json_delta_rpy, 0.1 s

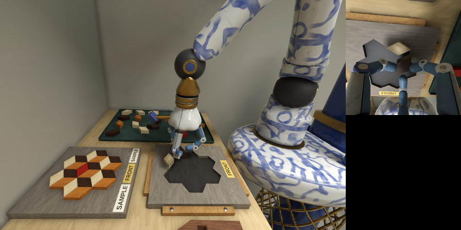R 407 80 47, 0 -1 -100, -43 -90 1, 26, tips 0 -24 133, 19 12 133, -15 8 130. Base. Camera 462 467 338, -5 -91 -41, -100 3 5

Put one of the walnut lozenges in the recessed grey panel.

{"arm": {"position": {"x": 0.3, "y": -0.2, "z": -1.6}, "rotation": {"roll": 0.5, "pitch": -0.2, "yaw": 0.2}, "grip": 0.08}}
